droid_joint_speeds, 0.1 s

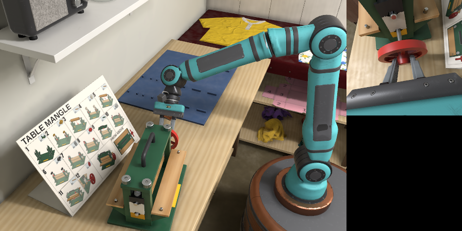R joints -12 5 111 44 67 76, 645 272 73, -7 64 -76, 99 12 0, 29. Base. Camera 299 1205 934, 25 -75 -61, -94 -33 1

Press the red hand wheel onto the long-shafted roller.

[-0.05, 0.01, 0.01, 0.01, -0.04, 0.02, 0.84, 0.000, 0.000, 0.00]
